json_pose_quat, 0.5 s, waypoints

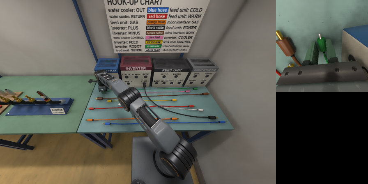R 556 446 17, 6 17 -98, 100 1 6, 23. Base. Camera 17 164 628, 65 -2 -76, -3 -100 0
{"arm": {"position": [0.556, 0.446, 0.017], "rotation": [0.038, -0.697, -0.711, -0.081], "gripper": 0.023}, "base": [0.000, 0.000, 0.000]}

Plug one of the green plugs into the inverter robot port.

{"arm": {"position": [0.551, 0.447, 0.018], "rotation": [0.138, -0.686, -0.700, -0.142]}}
